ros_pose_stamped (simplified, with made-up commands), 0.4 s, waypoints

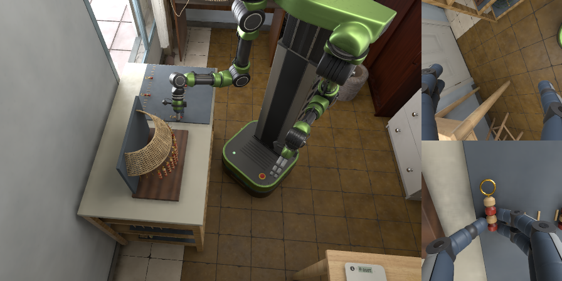R 437 -341 25, 0 1 -100, -77 -64 -1, 11, tips 0 -14 144, 12 14 146, -12 13 146. L 300 252 22, 52 7 -85, -84 -11 -53, 126, tips 0 75 145, 12 -74 147, -12 -74 146. Base. Camera 978 427 1340, -36 -35 -86, -70 71 0
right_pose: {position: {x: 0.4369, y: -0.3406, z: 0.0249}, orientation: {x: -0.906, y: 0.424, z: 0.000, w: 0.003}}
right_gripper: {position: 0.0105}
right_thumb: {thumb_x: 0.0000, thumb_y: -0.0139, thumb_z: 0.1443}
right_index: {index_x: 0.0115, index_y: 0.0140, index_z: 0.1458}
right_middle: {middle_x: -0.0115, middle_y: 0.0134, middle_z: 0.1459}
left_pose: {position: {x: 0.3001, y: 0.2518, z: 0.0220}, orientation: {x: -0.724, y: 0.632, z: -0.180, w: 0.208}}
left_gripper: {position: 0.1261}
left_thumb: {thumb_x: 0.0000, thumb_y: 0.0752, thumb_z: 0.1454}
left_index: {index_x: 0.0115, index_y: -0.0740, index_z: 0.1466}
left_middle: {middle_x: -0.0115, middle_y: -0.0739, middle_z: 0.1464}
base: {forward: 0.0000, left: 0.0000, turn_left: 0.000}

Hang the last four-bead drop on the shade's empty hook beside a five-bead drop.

right_pose: {position: {x: 0.4365, y: -0.3405, z: 0.0496}, orientation: {x: -0.906, y: 0.424, z: -0.002, w: 0.003}}
right_gripper: {position: 0.0077}
right_thumb: {thumb_x: 0.0000, thumb_y: -0.0129, thumb_z: 0.1443}
right_index: {index_x: 0.0115, index_y: 0.0120, index_z: 0.1458}
right_middle: {middle_x: -0.0115, middle_y: 0.0122, middle_z: 0.1458}
left_pose: {position: {x: 0.2997, y: 0.2520, z: 0.0220}, orientation: {x: -0.724, y: 0.632, z: -0.181, w: 0.207}}
base: {forward: 0.0001, left: 0.0001, turn_left: 0.000}
